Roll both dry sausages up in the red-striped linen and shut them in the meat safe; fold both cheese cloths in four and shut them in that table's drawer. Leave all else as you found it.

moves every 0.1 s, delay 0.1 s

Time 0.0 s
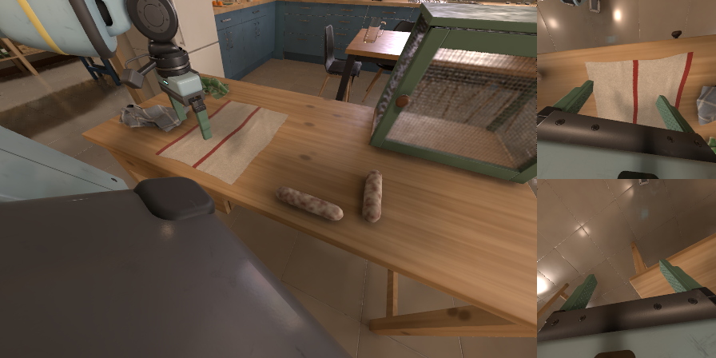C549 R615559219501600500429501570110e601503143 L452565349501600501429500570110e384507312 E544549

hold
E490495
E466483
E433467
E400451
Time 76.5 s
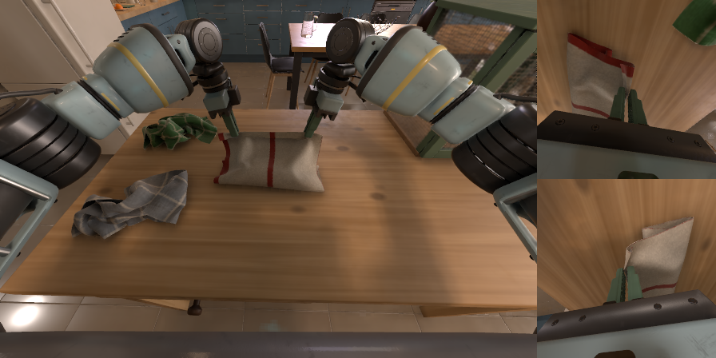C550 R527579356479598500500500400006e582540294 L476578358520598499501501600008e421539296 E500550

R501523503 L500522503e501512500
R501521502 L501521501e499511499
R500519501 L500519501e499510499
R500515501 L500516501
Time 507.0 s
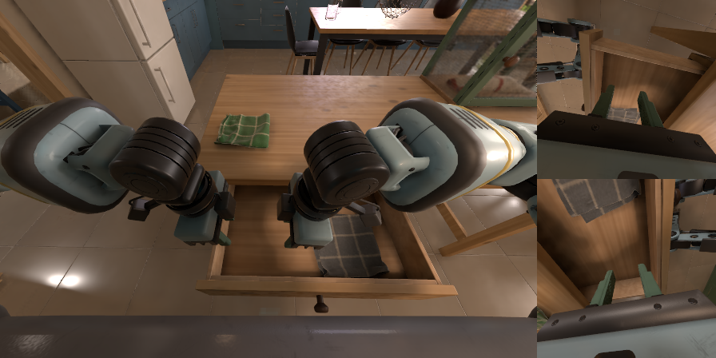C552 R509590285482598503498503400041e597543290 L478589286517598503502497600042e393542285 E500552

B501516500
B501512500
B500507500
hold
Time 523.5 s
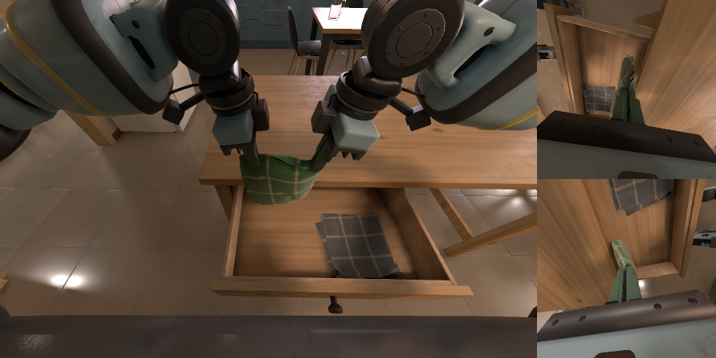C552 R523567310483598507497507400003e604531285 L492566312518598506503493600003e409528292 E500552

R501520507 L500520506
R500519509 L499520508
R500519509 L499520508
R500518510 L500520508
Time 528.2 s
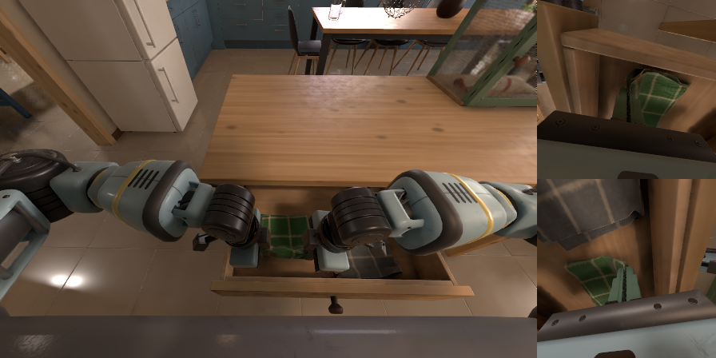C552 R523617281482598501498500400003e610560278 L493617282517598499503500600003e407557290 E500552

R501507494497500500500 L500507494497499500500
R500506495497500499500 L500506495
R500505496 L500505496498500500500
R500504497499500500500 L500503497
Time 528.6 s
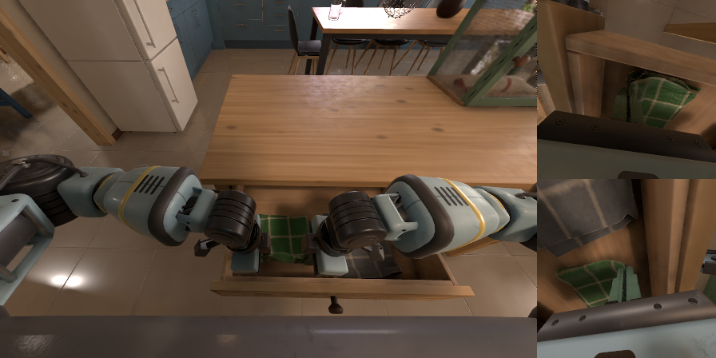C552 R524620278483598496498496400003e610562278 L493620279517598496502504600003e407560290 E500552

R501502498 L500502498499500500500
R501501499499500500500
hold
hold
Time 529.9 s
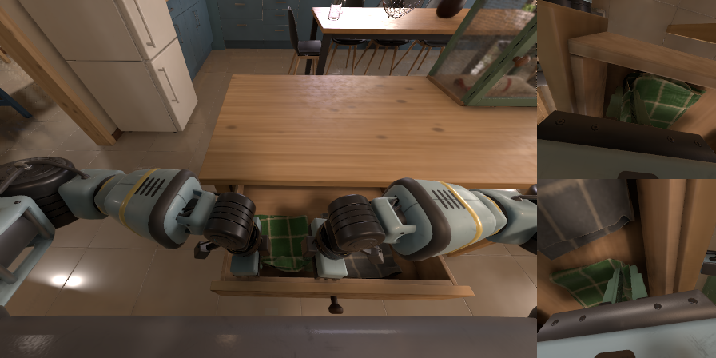C552 R524622277483598495497495400015e610563278 L493620278517598495502505600015e407561290 E500552

R500499498 L500500499
R500498498 L500498498
R500497498 L500497497
R500496497 L500495497
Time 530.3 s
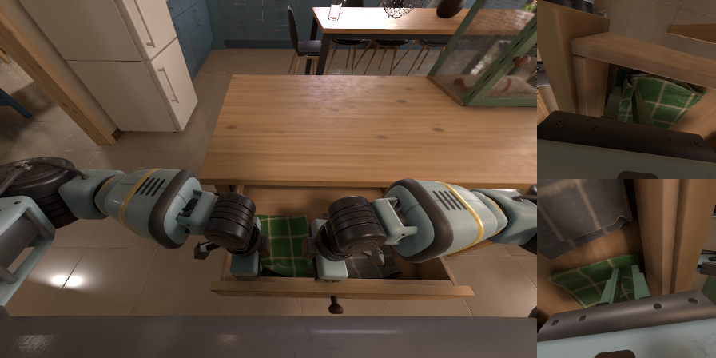C552 R523621276483598495497495400020e610563278 L493620277517598494502506600020e407561290 E500552

R500493497500500500503 L500493497501500500503
R500490498 L500490498
R500488499 L501488499
R500486500501500500500 L501485500
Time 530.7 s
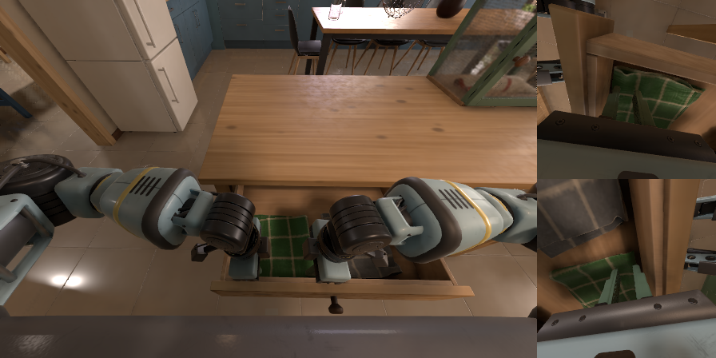C552 R523618275483598495497495400023e610562278 L493617276517598495502505600023e407559290 E500552

R500484501501500500503 L500484501500501500503e501487503
R500482502 L500483502
R500482502501500500503 L500482502501500500504
R501480503502500500500 L498479503502499500500
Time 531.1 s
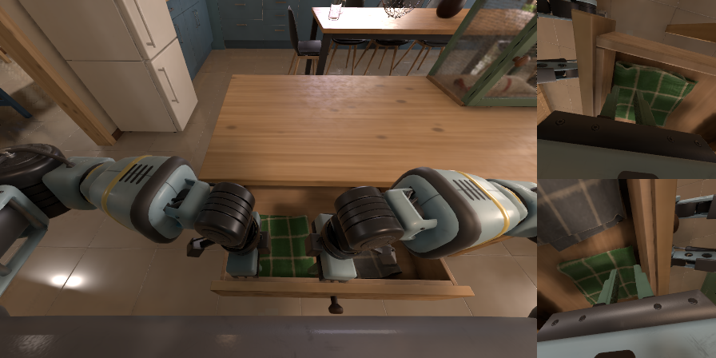C552 R523611275483598496497496400026e610558279 L493611276517598495503505600026e407555291 E500552

R502478505502500500509 L497478505502500500508
R503476507503500500500e502481502 L494475507503500500500
R504476508504499500505 L491475508504500500506
R505478509504500500500 L485475508504500500500
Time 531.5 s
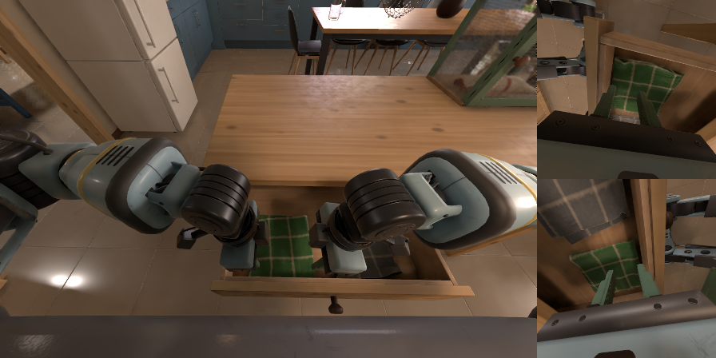C552 R524602278482598500497499400038e611552280 L491601278517598498503501600038e406549292 E500552

R506481509504500500504 L479477508504500500503
R508485508503500500500 L472479506503500500500
R509489508503500500504 L468481505503500500504
R509491507503500500500 L466483505503500500500
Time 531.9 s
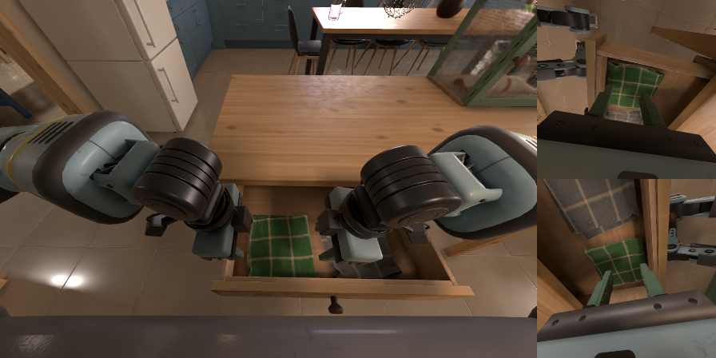C552 R527594281482598505498505400047e614546279 L483591281518598504503495600047e397542288 E500552

R509492506503500500503 L466484504502500500504e465488476
R508493506 L469486503502500500500
R507494505502500499500 L474489503
R505496504 L481492502501500501500
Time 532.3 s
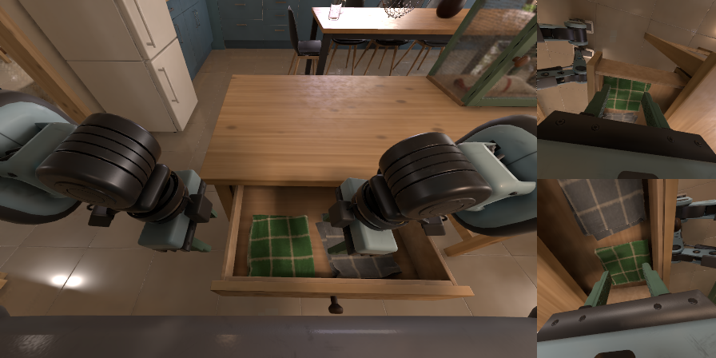C552 R531590284482598509498509400054e617544276 L468584283518598508503491600055e382538278 E500552

R503498503501500500500 L488495502
R502499502 L494497501
hold
hold
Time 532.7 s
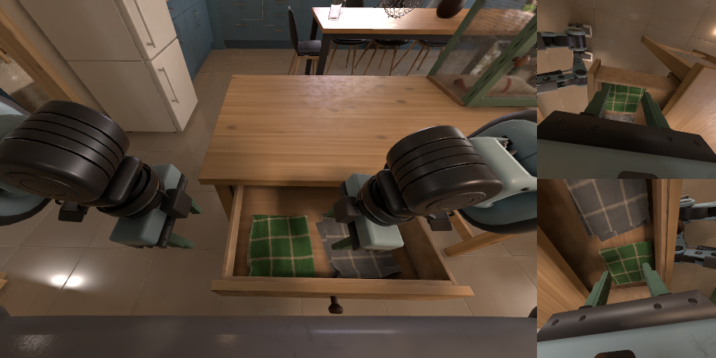C552 R532589285483598511498510401054e619543275 L463581284517598509503490599055e377537273 E500552

hold
B496500500
B486500500
B472500500
B458500501
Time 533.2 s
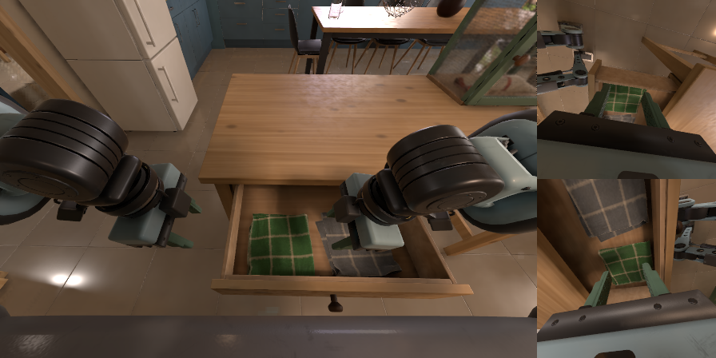C552 R532589285483598510498510401054e619543274 L462581284517598509503490600055e377536272 E500552

B447500501
B441500501
B440500501
B444500501
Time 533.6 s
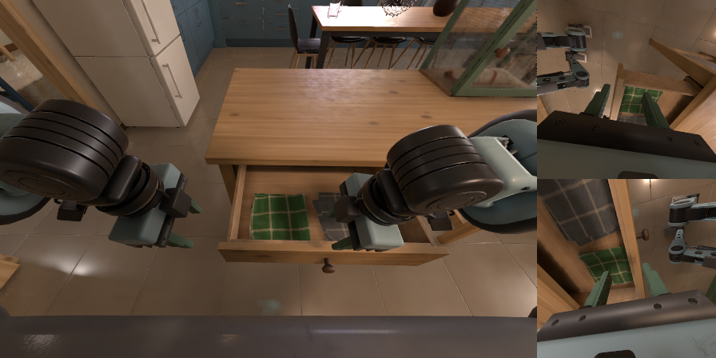C552 R532589285483598511498510401054e619543275 L463581284517598509503490599055e377537273 E500552

B451500501
B462500500
B475500500
R500501502
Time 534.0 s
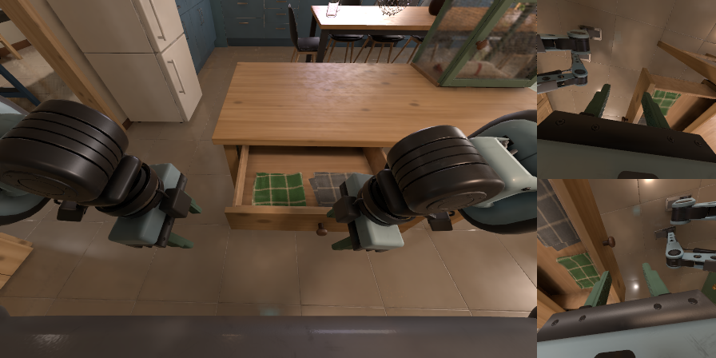C552 R532589286483598511498511401054e619544275 L463581284517598510503490599055e377537274 E500552

hold
hold
hold
hold
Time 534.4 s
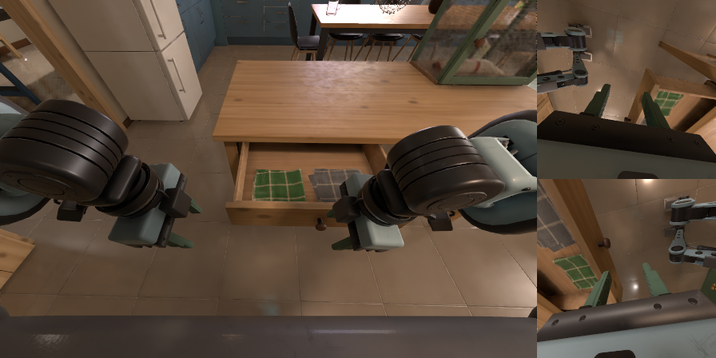C552 R532589285483598511498510401054e619543274 L462581284517598509503490599055e377537273 E500552

hold
hold
hold
hold
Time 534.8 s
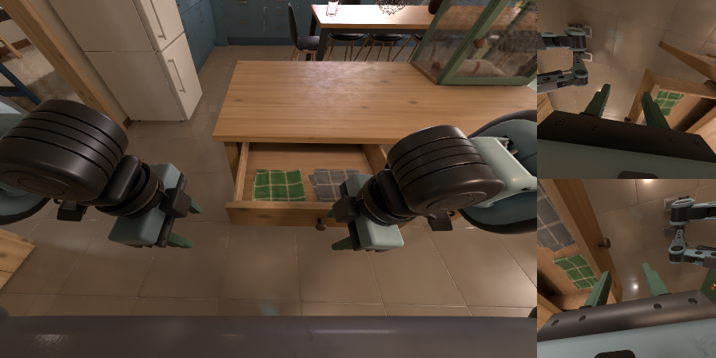C552 R532589285483598511498510401054e619543275 L463581284517598509503490599055e377537273 E500552

R498503501501500500500
R496507503502500500484
R493512505504500500500
R490517507506500500474
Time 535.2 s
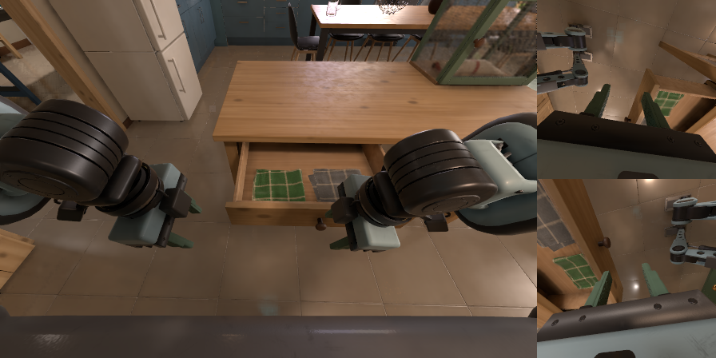C552 R532590286483598512498512401046e618544275 L463581284517598509503490599055e377537273 E500552

R488522509507500500500
R488525511508500499486
R489526513510500499500
R490527515511501500496
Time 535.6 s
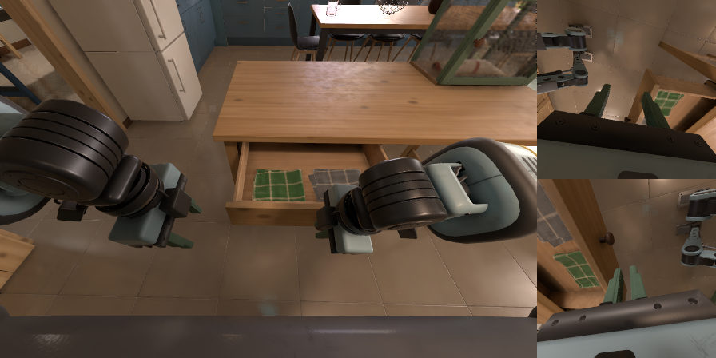C552 R527599290483596522498522402010e613550279 L463581284517598509503490599055e377537273 E500552

R493527516510500500500
R495525515510500500495
R497520515509500500500e495510500
R498515515507500500500
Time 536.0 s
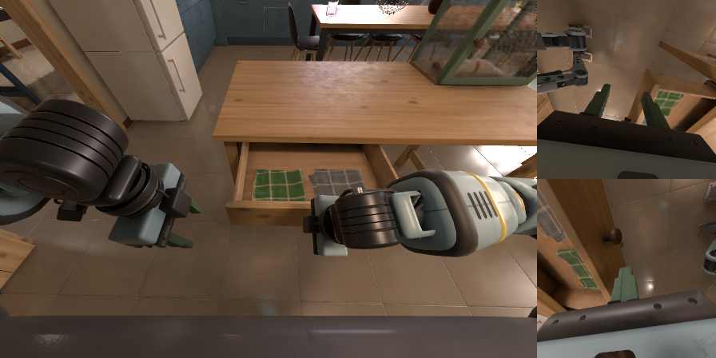C552 R524611296484592536498536407000e610558279 L463581284517598509503490599055e377537273 E500552

R498509513505500500500
R499506510503500500500
R500502507
R500501504
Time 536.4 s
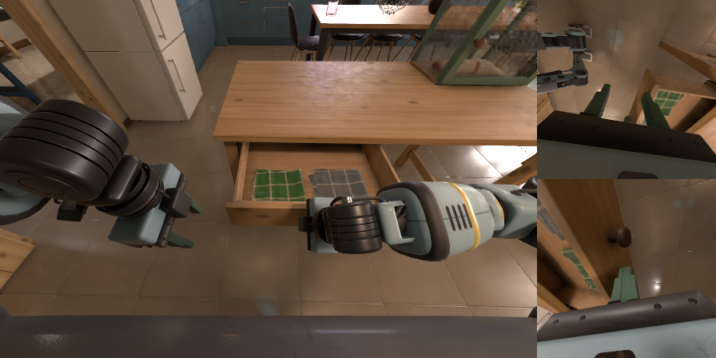C552 R523615302484589543498543410000e608560280 L463581284517598509503490599055e377537273 E500552

R500500502
hold
hold
R500500501
R500500503501500500500
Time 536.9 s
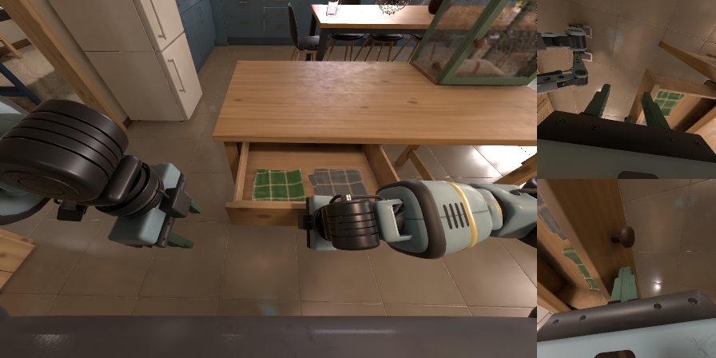C552 R523616303484589543498544410000e609560280 L463581284517598509503490599055e377537273 E500552

R500500505
R500500507
R500499510501500500500
R500499512
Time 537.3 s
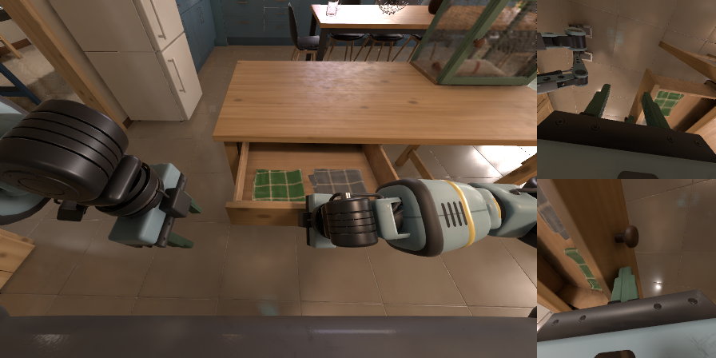C552 R523616305484588544498544410000e609560280 L463581284517598509503490599055e377537273 E500552

R501499516502501501500
R501499519503501501500
R501499522503500500500
R501499524503500500500
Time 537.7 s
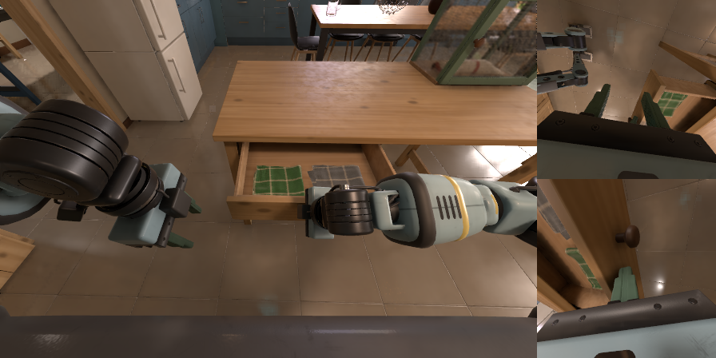C552 R523616311484587546497546411000e609560280 L463581284517598509503490599055e377537273 E500552

R501499525503500500500
R501499526504500500500e497496503
R501499526504500500500e496495504
R501499526504500500500
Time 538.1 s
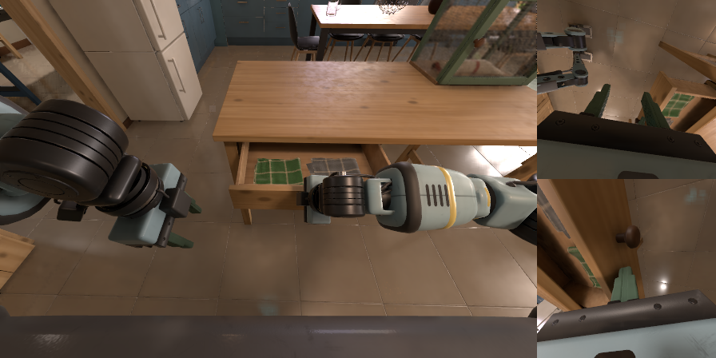C552 R523616321483586549497549413000e608559281 L463581284517598509503490599055e377537273 E500552

R501499526503501500500
R501499526503501499500
R501499526503500499500
R501499526504500500500
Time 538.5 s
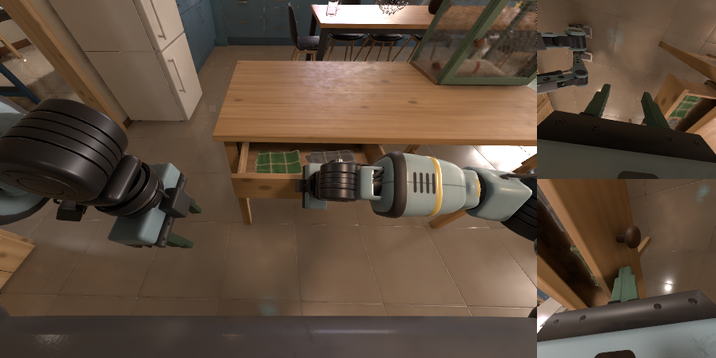C552 R524616331484584552497553415000e606558282 L463581284517598509503490599055e377537273 E500552

R501499525504500500500
R501499525504500500500
R500499525503500500500e493496505
R500499525503500500500
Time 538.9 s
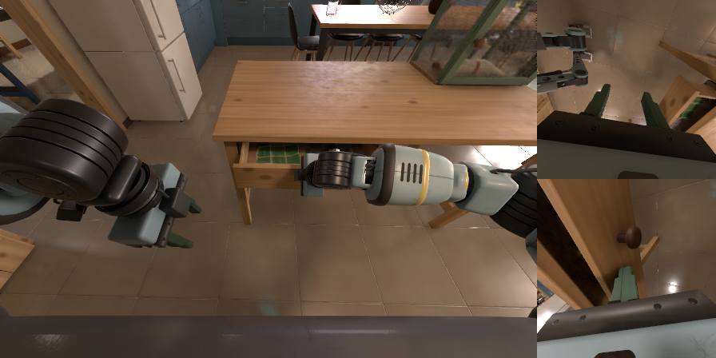C552 R524616342484581556498557418000e604558283 L463581284517598509503490599055e377537273 E500552

R500499525503500500500
R500499525504500500500
R501499525504500500500
R501499524503500500500
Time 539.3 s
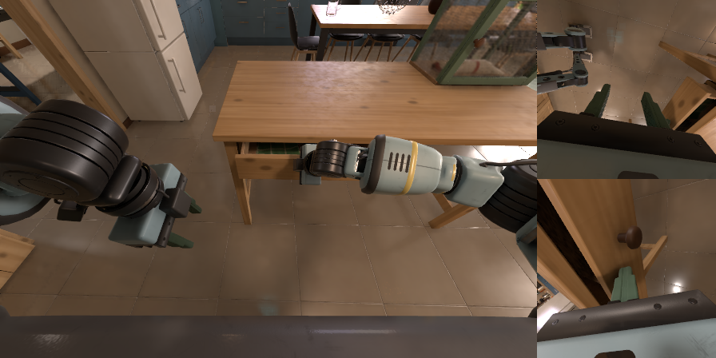C552 R524616353484579559498560420000e600558285 L463581284517598509503490599055e377537273 E500552

R500499523503500500500
R500499521
R500499518502500500500
R500499516502500500500
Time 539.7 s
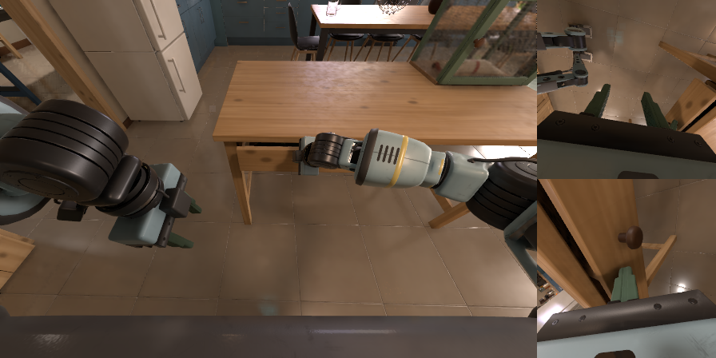C552 R525616362484577562498562422000e597558287 L462581284517598509503490599055e377537273 E500552

R500499513
R500499510502500500500
R500499507
R500499505
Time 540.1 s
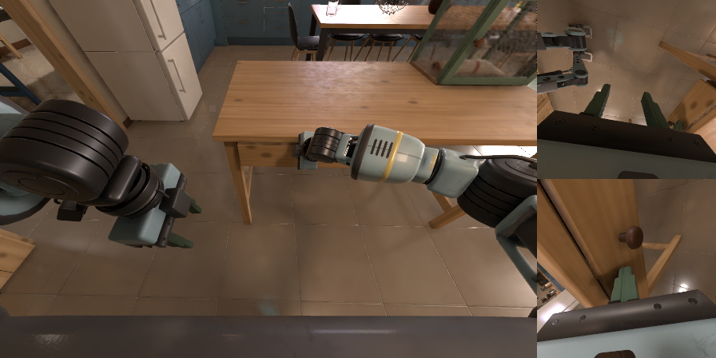C552 R525615368484576563498564423000e594558288 L463581284517598509503490599055e377537273 E500552

hold
hold
hold
R500500501
R500500502
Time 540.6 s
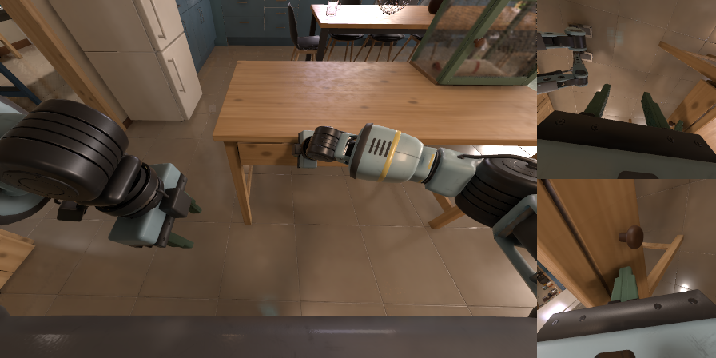C552 R525615369484575564498564423000e594559288 L463581284517598509503490599055e377537273 E500552

R500500503
R500500504e498495502
R500500504500501499500e497496502
R500500504
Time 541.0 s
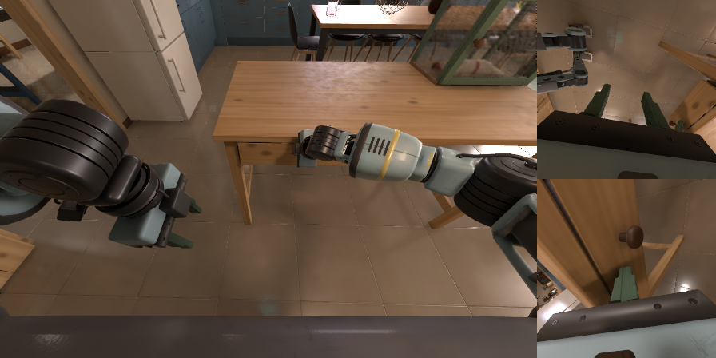C552 R525615370484575564498564424000e593558289 L462581284517598509503490599055e377537273 E500552

R500500505
R500500505
R500501504
hold
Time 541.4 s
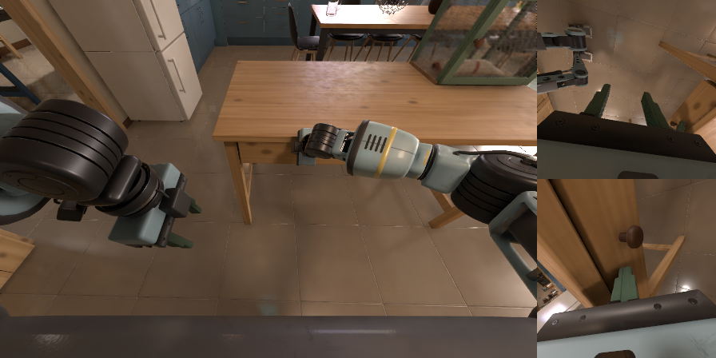C552 R525615372485576564498564423000e592558290 L462581284517598509503490599055e377537273 E500552

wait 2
R500501502
R501501503
R501501504
hold
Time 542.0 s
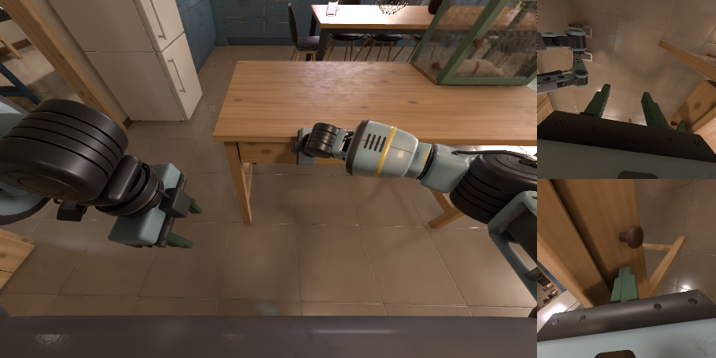C552 R525615373485576564498564423000e591558290 L463581284517598509503490599055e377537274 E500552

R501501505
hold
hold
R501500501
R500500497
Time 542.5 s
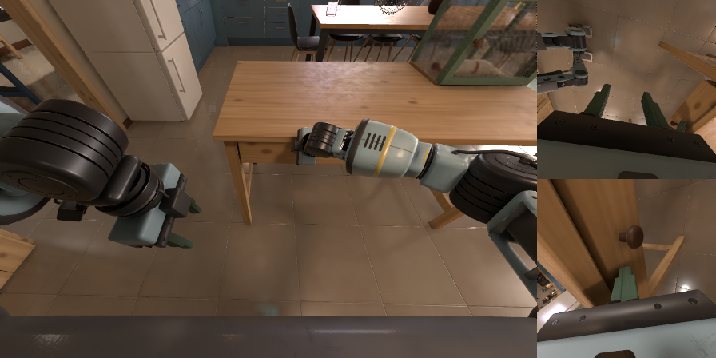C552 R525615373485576563498564423000e591558290 L463581284517598509503490599055e377537274 E500552

R500498490500500500500
R500498482
R500497477499499500500
R500497473498499500500
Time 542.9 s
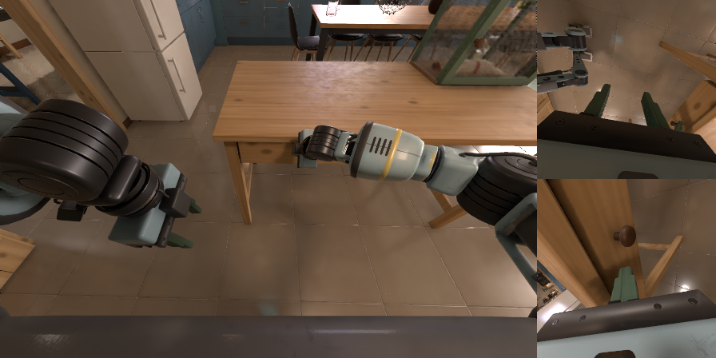C552 R525614367485576564498564423000e594557289 L463581284517598509503490599055e377537273 E500552

R502496470497500500500e515495494
R504494468497500500514e515493494
R506491465495500500500
R509490462493500500521
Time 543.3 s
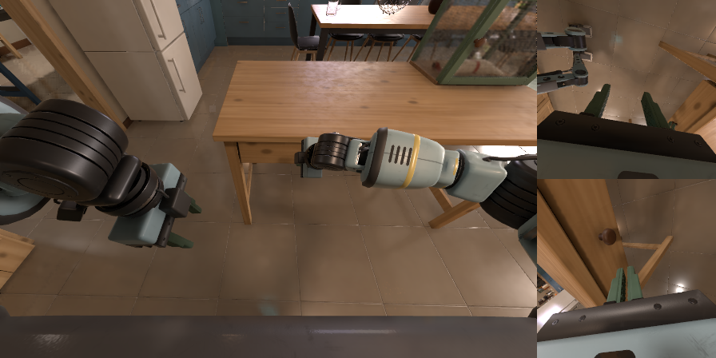C552 R526612354485578561498561421013e601556286 L463581284517598509503490599055e377537273 E500552

R511489459492500500500
R512488458492500501513
R513487457491500501500e521488487
R513487456491500500513e520487487
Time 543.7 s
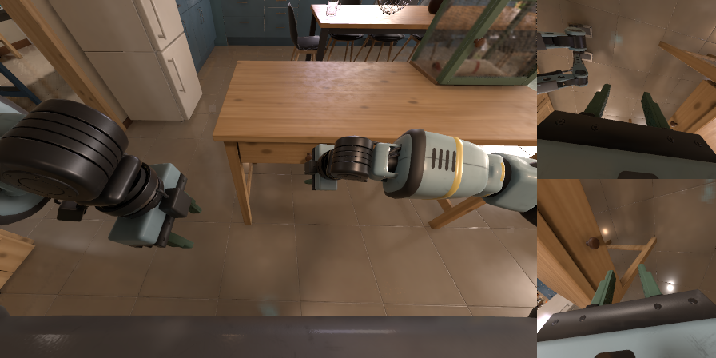C552 R530607336484584552497552415040e610553281 L463581284517598509503490599055e377537273 E500552

R513488456491499500500e519488486
R513488457491499500513
R512489462492500500500
R510490468493500500500
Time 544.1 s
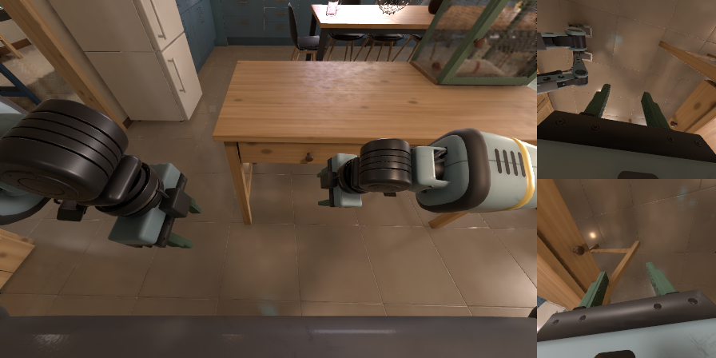C552 R536601318483590541498541409066e618548274 L463581284517598509503490599055e377537273 E500552

R507492477495500500500
R504495485496500499500
R502498492
R500500498
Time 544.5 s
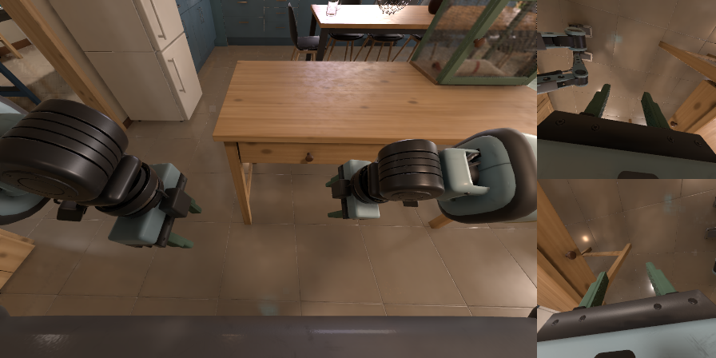C552 R539598309484592535498535406066e622546271 L462581284517598509503490599055e377537273 E500552

hold
hold
hold
hold
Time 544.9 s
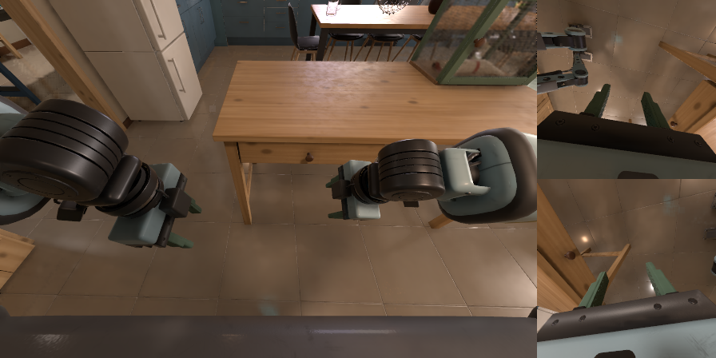C552 R539598309484592535498535406066e622546271 L463581284517598509503490599055e377537273 E500552

hold
hold
hold
hold
